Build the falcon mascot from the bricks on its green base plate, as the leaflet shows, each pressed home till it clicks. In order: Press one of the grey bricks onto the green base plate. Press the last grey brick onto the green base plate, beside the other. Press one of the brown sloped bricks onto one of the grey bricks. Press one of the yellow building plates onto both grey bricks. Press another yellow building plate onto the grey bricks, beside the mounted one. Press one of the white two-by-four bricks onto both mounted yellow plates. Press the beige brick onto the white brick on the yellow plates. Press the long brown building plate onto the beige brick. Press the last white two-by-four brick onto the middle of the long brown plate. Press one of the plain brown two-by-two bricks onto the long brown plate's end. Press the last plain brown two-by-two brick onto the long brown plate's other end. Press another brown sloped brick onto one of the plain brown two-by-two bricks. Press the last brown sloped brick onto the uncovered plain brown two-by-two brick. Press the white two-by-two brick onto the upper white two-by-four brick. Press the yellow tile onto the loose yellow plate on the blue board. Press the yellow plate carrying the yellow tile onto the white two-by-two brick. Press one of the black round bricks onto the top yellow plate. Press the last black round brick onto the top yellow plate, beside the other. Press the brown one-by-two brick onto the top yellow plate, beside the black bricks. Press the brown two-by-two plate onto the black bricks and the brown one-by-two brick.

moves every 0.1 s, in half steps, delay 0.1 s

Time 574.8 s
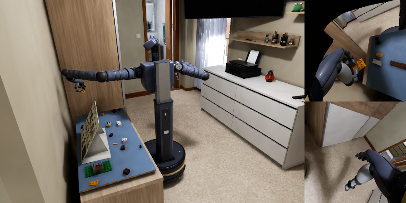C523 R554682839500600500423500564096t515488623i521606624m504606625r487607622l472604602e629658776 L335656688500600500446500416008t517470607i518438608m506455563r490457556l478458551e393615659

Lt500495497i502507496 B444499508
Li501507496 B441499506
B439499503
Li501507496 B438500498
B436500497
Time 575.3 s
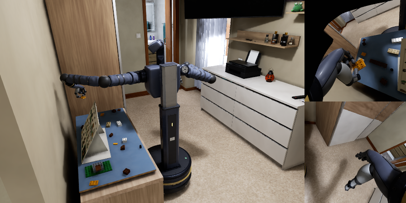C523 R562682809500600500422500562096t515488623i521606624m504606625r487607622l472604602e638658750 L347656652500600500449500414008t517470607i518438608m506455563r490457556l478458551e406615626

B433500498
B430500500
B428500500
B427500500
B426500501
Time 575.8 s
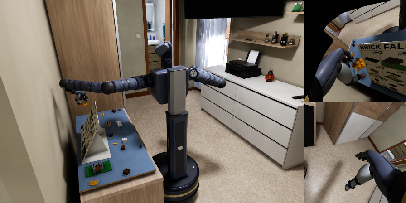C523 R576682774500600500422500562096t515488623i521606624m504606625r487607622l472604602e652658715 L361656618500600500448500414008t517470607i518438608m506455563r490457556l478458551e420615592

B425500501
B426500501
B426500501
B427500502
B429500502
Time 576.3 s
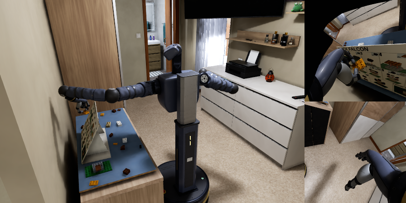C523 R590682737500600500422500562096t515488623i521606624m504606625r487607622l472604602e666658678 L376656580500600500449500414008t517470607i518438608m506455563r490457556l478458551e434615554

B432500501
B434500501
B437500501
B440500501
B443500501
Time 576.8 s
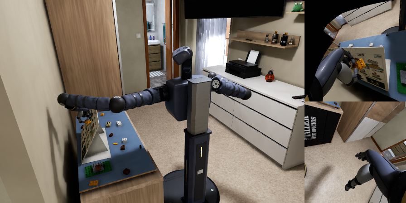C523 R603682704500600500421500562096t515488623i521606624m504606625r487607622l472604602e680658644 L389656545500600500449500414008t517470607i518438608m506455563r490457556l478458551e448615519

B447500501
B452500501
B457500501
B461500501
B466500501
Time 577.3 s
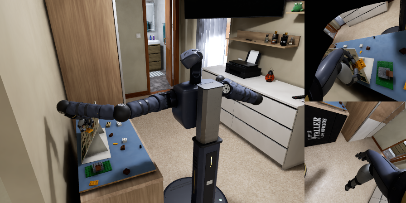C523 R613682679500600500421500562096t515488623i521606624m504606625r487607622l472604602e690658619 L399656520500600500449500414008t517470607i518438608m506455563r490457556l478458551e459615493

B472500500
B477500500
B483500500
B488500500
hold
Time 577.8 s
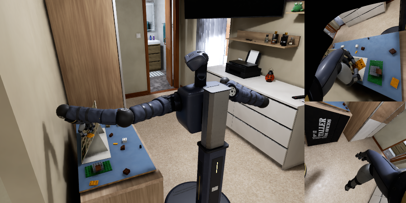C523 R617682667500600500421499562096t515488623i521606624m504606625r487607622l472604602e695658606 L404656508500600500449500414008t517470607i518438608m506455563r490457556l478458551e464615480

hold
hold
hold
hold
L500504498500502500500
